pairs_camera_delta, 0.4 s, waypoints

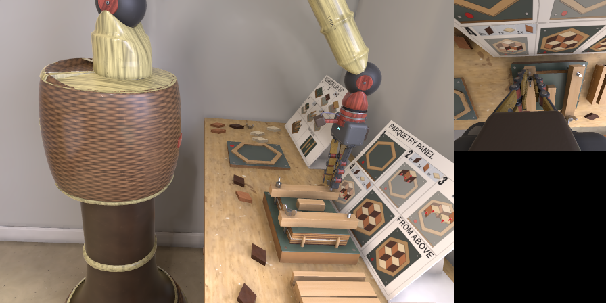R 292 77 901, -10 89 43, 7 44 -89, 13. Base. Camera 556, 10 -90 -43

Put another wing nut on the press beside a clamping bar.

position x=-3 y=+5 z=+3 rotation rx=-3.6 ry=+39.5 rz=+18.9 grip=-13 | base forward=+0 left=-1 turn_left=+0.0
